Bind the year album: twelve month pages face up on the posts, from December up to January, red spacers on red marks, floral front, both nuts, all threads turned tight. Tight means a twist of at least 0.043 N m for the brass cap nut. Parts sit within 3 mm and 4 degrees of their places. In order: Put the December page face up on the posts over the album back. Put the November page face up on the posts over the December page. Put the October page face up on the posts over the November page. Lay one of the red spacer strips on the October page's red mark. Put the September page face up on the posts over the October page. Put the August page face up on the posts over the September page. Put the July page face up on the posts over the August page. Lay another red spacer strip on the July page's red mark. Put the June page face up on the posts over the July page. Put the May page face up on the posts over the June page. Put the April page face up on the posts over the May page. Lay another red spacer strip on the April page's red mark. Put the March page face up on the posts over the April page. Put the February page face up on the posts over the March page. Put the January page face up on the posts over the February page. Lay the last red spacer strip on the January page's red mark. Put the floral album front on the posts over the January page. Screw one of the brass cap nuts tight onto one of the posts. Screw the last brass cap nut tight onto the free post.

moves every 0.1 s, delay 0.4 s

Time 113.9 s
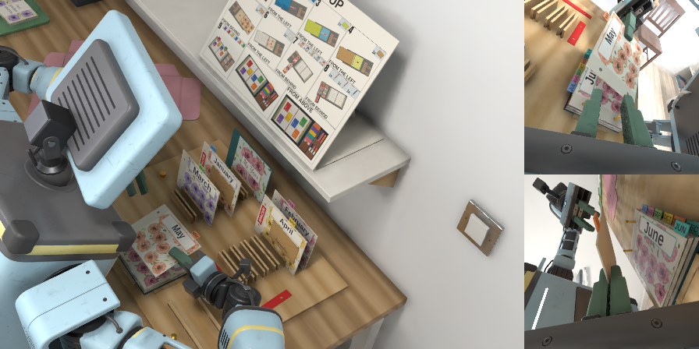C547 R486829490432518571521598494001e530786381 L464825528540548422424470442024e372799604

R500500500 L497505501508502498500
R500500500500500500500
hold
L500500500500500500500
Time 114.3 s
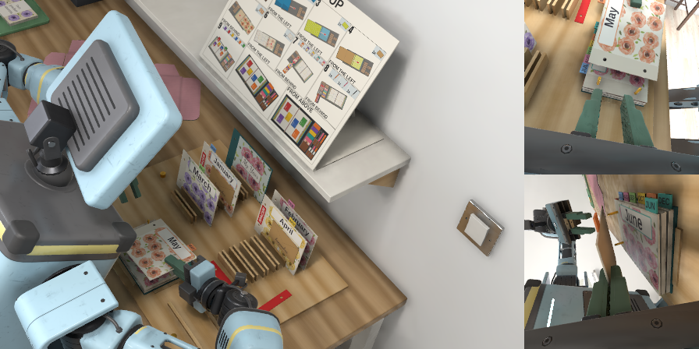C547 R484832489431520570511598483001e531786383 L460831530541566438418498443024e372797605

R499500501
R495501506
R492501511
R490502513
R490503512
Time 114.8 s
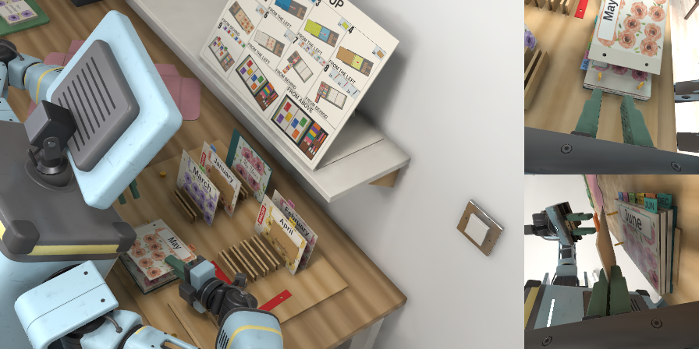C547 R484832489431520570511598483001e531786383 L460831530541568439417499444024e372797605

R494504508
R498506503500501500500
R500507500
R500507499
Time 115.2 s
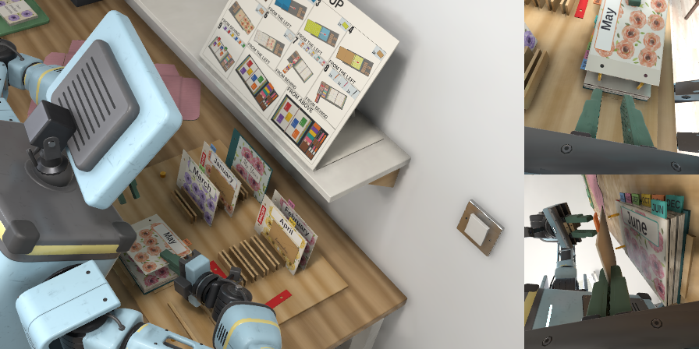C547 R481833494431520570511598483001e533787388 L460831530541568439417499444024e372797605

hold
hold
hold
R500503501499500499500
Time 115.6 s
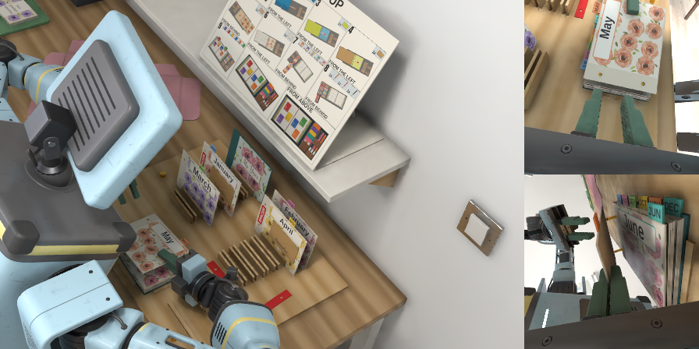C547 R480835494432520571511598483001e534790389 L460831530541568439417499444024e372797605

R500506501498500499539
R500506500
R501503498
R506501491
R513499483500500499500
